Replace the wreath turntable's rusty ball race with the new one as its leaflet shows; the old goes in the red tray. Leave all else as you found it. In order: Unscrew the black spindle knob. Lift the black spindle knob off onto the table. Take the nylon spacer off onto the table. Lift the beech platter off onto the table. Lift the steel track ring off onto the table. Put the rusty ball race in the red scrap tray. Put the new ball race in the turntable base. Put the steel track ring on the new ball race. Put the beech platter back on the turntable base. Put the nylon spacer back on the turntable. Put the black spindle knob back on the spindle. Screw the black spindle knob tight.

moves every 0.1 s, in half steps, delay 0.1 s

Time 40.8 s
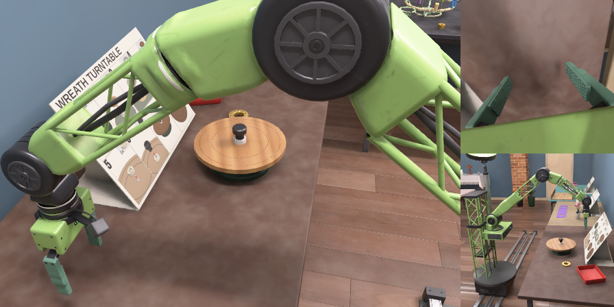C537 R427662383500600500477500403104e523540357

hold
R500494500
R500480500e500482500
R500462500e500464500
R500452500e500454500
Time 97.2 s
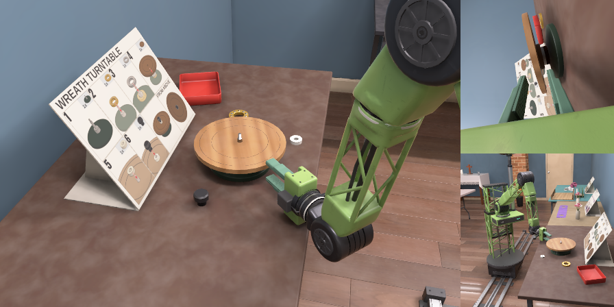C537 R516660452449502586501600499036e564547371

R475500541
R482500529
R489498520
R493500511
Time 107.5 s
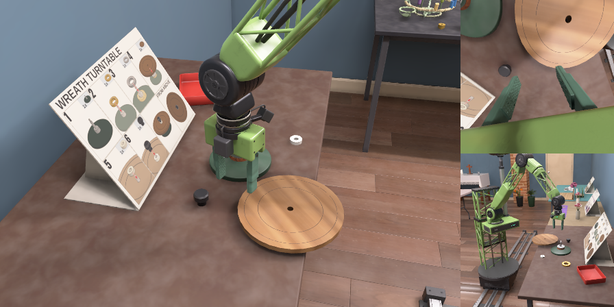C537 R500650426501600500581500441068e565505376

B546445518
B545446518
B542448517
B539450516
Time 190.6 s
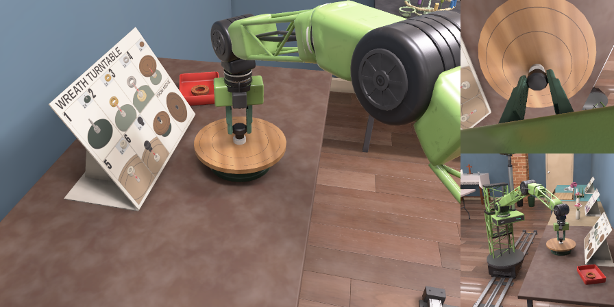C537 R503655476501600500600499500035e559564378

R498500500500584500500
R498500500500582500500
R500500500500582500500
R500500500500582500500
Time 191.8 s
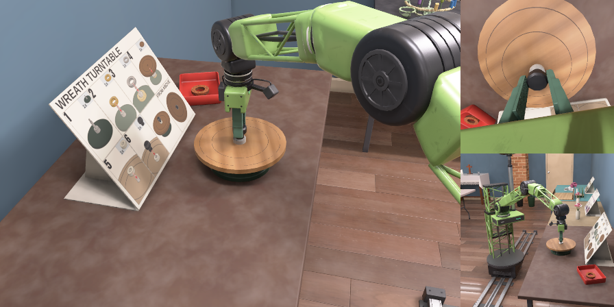C537 R503655476500600500476500403035e559564379

R498500500500582500500
R498500500500582500500
R498500500500582500500
R498500500500582500500
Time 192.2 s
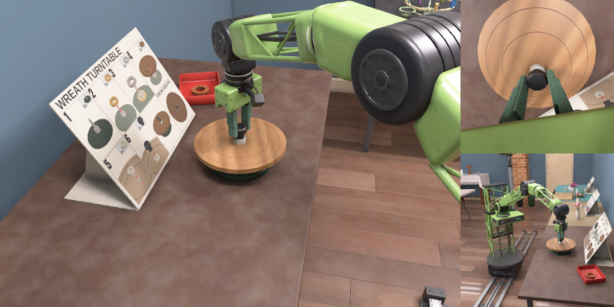C537 R503655476500600500424500434035e559564379

R498500500500580502500
R498500500500580502500
R498500500500582500500
R498500500500582500500
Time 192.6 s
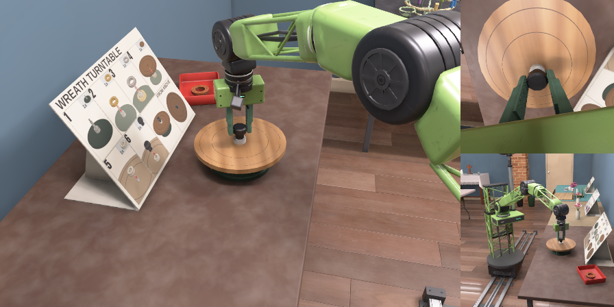C537 R503655476500600500401500489035e559564378

R498500500500582502500
R498500500500582500500
R498500501500582500500
R498500500500582502500
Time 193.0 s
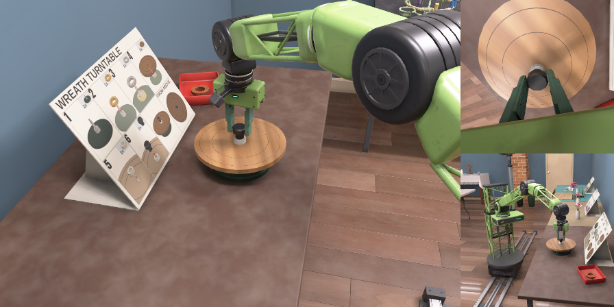C537 R503655476500600500412500548035e559564378

R498500500500582500500
R498500500500582500500
R498500500500582502500
R500500502500582500500
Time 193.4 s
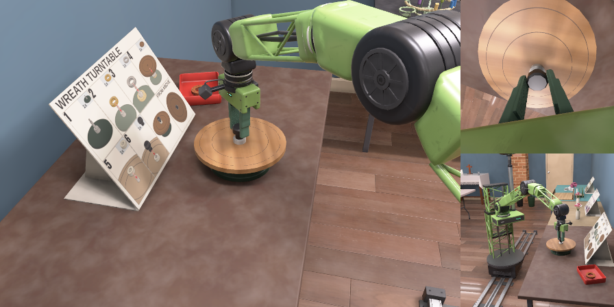C537 R503655476500600500455500589035e559563378

R500500502500582500500
R498500500500580500500
R498500500500554500500
R498500500500522500500
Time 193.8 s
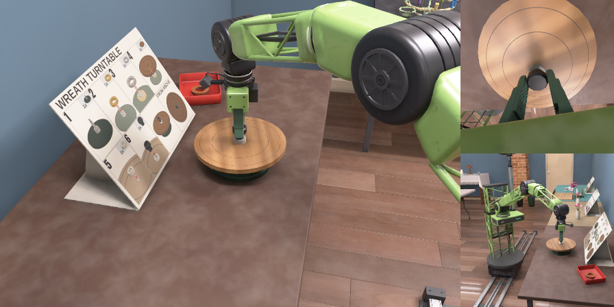C537 R503655476500600500514499599035e559564378

hold
hold
R500500502500498500510
R500500502500490500507
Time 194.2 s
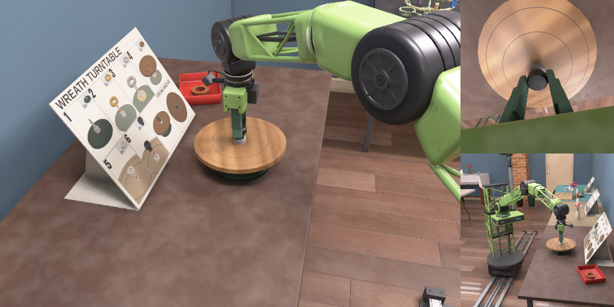C537 R503655476500600501524499597035e559564378

R500500500500462500500
R500500498500434502500
R500500500500420502500
R500500500500416500500
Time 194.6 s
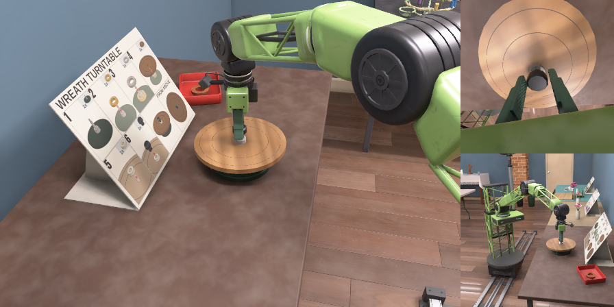C537 R502655476500600500498500600042e559564378

R500500500500416500500
R500498500500418500500
R500500500500418500500
R498502500500416500500
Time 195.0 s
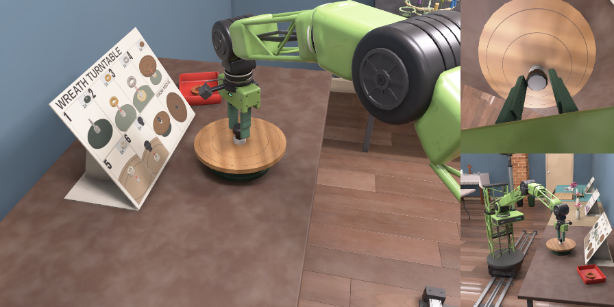C537 R502655476499600500440499580042e559564378

R500500500500416500500
R500500500500418500500
R500500500500418500500
R500500500500418500500
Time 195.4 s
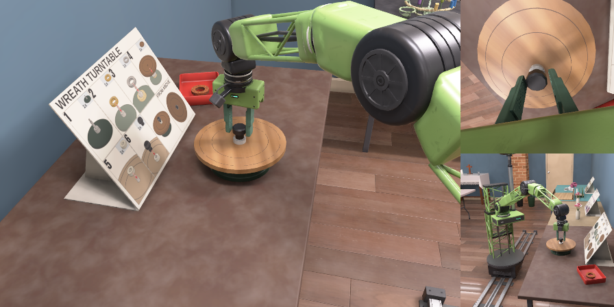C537 R502655476500600500405500531042e559564379

R500500500500418500500
R500498500500416500500
R500500500500416500500
R500502500500418500500
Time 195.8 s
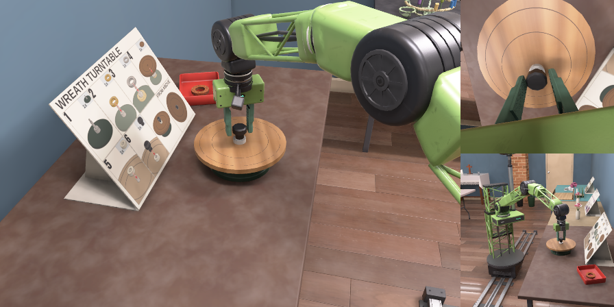C537 R502655476500600500405500470042e559564379

R500500500500418500500
R500500500500416500500
R500500500500416500500
R500500500500418500500
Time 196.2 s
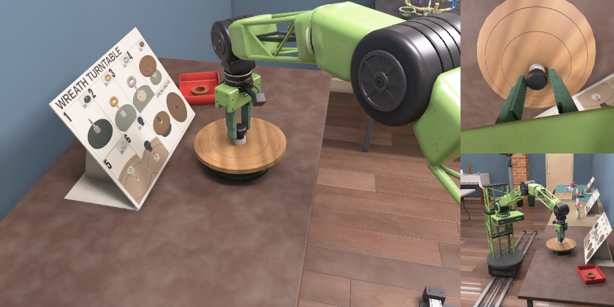C537 R502655476500600500440500420042e559564379

R500500500500418500500
R500498500500418500500
R500500500500418500500
R500500500500416500500
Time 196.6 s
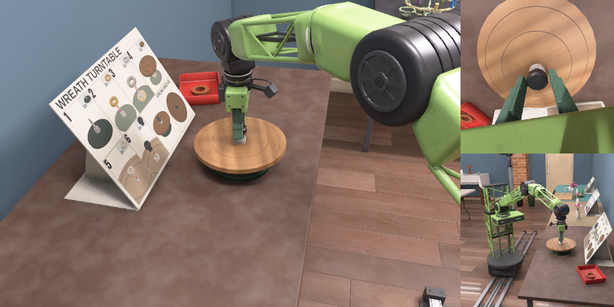C537 R502655476500600500497500400042e558565379

R500500500500416500500
R500500500500418500500
R500500500500418500500
R500500500500416500500
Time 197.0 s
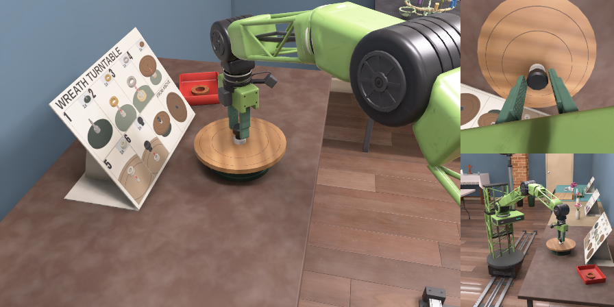C537 R502655476501600500555499417042e558565379

R500500500500416500500
R500500500500418500500
R500500500500418500500
R500500500500420500500
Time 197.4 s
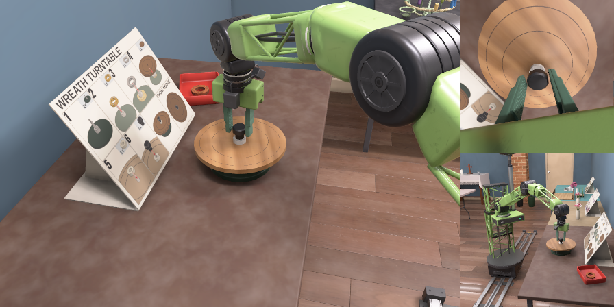C537 R502655476501600500593499464042e558564378

R500500500500444500500
R500500500500474500460
R502500500500490500460
R500500500500498500462
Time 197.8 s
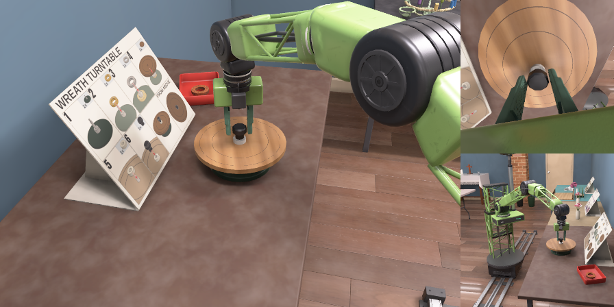C537 R502655476501600500600499505038e558564378

R500500500500526500500
R500500500500558500500
R500500500500578500500
R498498500500584500500
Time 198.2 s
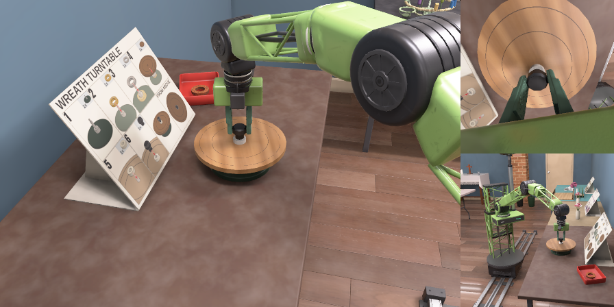C537 R503655476501600500599499487035e558564378

R498498500500582500500
R498498500500582500500
R500500500500582500500
R500500500500582500500
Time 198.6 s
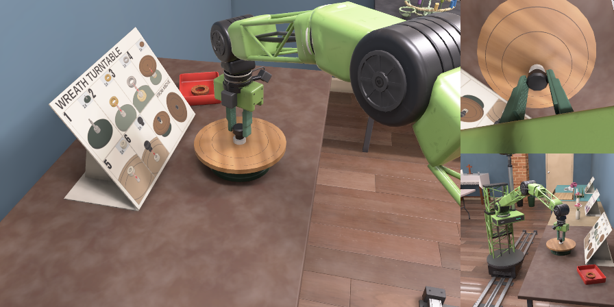C537 R503655476501600500573499432035e558564379

R498500500500582500500
R498500500500582500500
R498498500500582500500
R498498500500582500500
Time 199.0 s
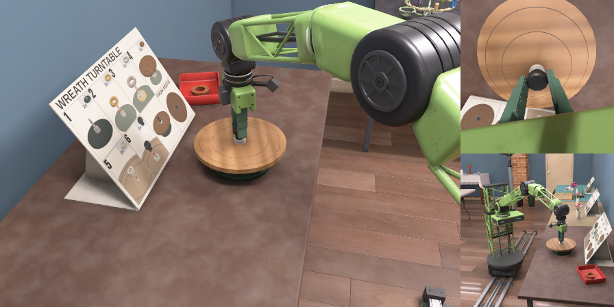C537 R503655476501600500521499402034e559564379

R498498500500582500500
R498500500500582500500
R498500500500582500500
R498500500500582500500
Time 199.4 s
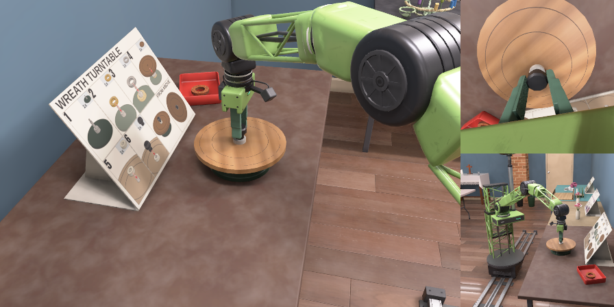C537 R503655476500600499461500408034e559564379

R498498500500582500500
R498498500500582500500
R498498500500582500500
R498500500500582500500
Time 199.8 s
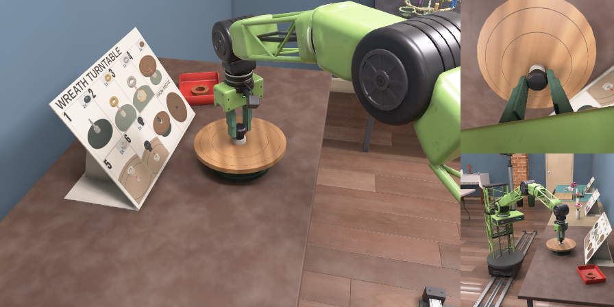C537 R503655476500600500415500447035e559564379

R498500501500582500500
R498500501500582500500
R498500501500582500500
R498498500500582500500
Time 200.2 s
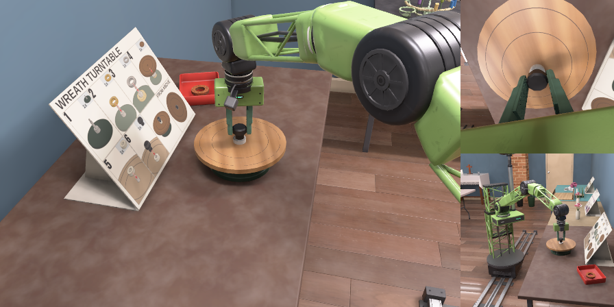C537 R503655476500600500400500505034e559564379

R498498500500582500500
R498500500500582500500
R498500501500582500500
R500500502500582500500
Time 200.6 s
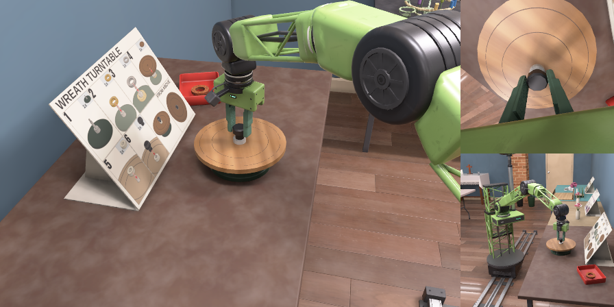C537 R503655476500600500421499561035e559563378

R500500502500582500500
R498500500500582500500
R498498500500582500500
R498498500500582500500
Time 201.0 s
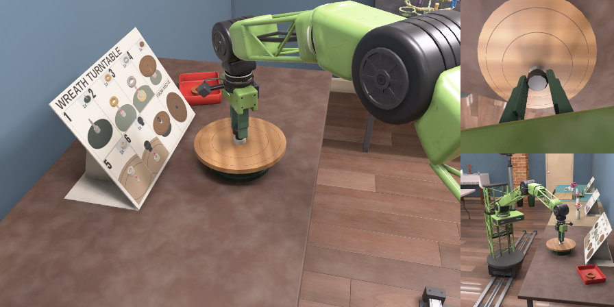C537 R503655476500600501470499596034e559563378

R500500500500582500500
R500498500500556500500
R500500500500524500500
hold
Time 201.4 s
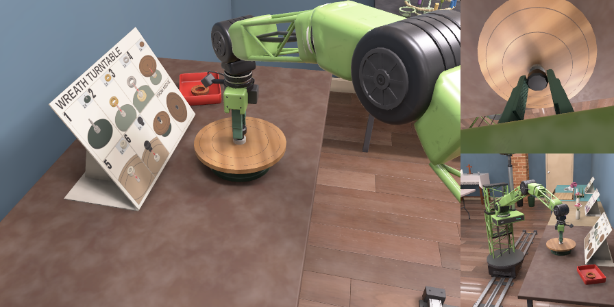C537 R502655476500600501522499598035e559563378

R500500500
hold
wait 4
R500500500500504500516
hold
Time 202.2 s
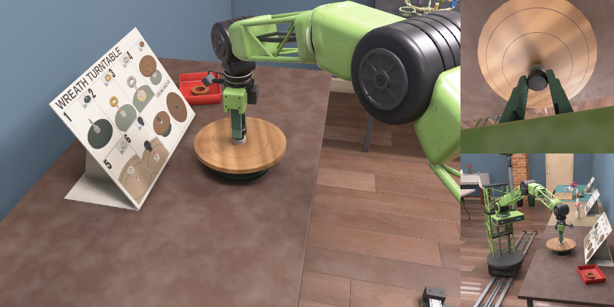C537 R502655476500600501524499597034e559564378

hold
hold
hold
hold
R500494500500500500520
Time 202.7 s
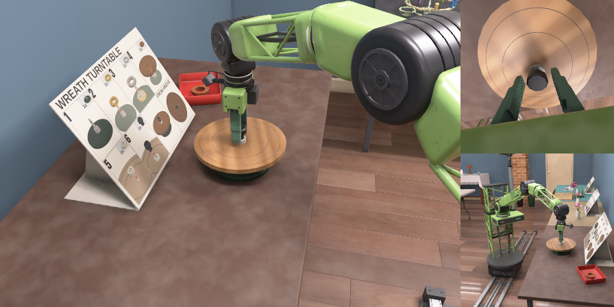C537 R502655476500600501525499597051e559564378

R500478500
R502454500
R504430499
R509416498
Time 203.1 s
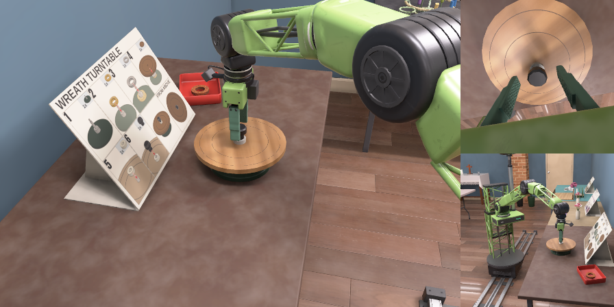C537 R503650476500600501525499597071e559562378

R516410496
R520422495
R520442495
R513464497
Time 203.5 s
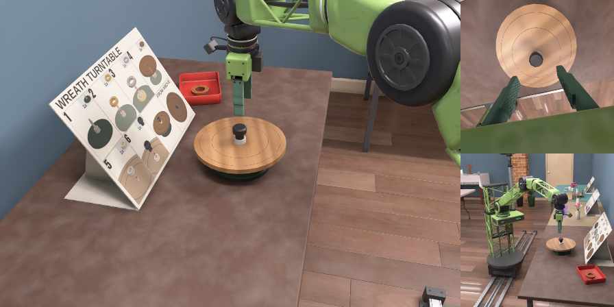C537 R506633475500600501525499597071e562554375

R506484500
R502496500
hold
hold
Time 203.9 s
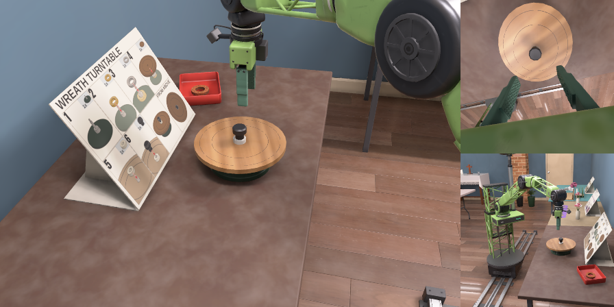C537 R507628475500600501525499597071e564552374

hold
hold
hold
hold
